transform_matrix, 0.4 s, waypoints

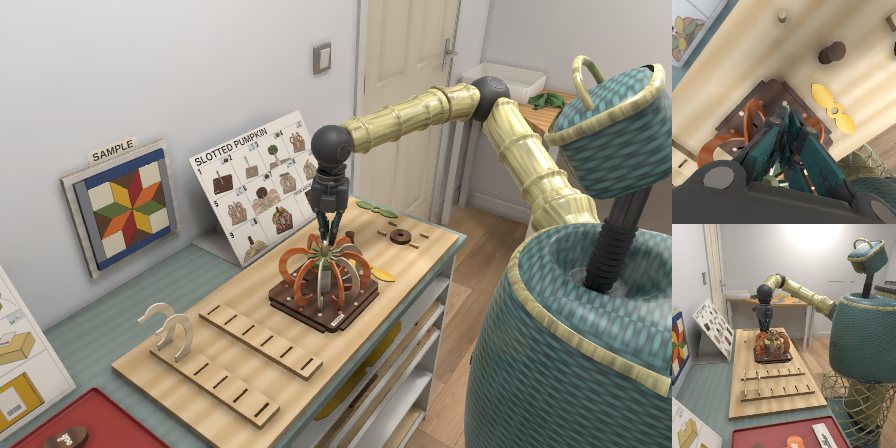R 610 -82 129, 1 1 -100, -87 -50 -1, 3. Camera 37 721 803, 48 -69 -54, -82 -58 2
matrix: 0.498 -0.867 0.009 0.610 -0.867 -0.498 0.006 -0.082 -0.001 -0.010 -1.000 0.129; gripper: 0.003

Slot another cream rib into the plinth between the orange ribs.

matrix: 0.496 -0.868 0.014 0.609 -0.868 -0.496 -0.004 -0.080 0.011 -0.010 -1.000 0.127; gripper: 0.000
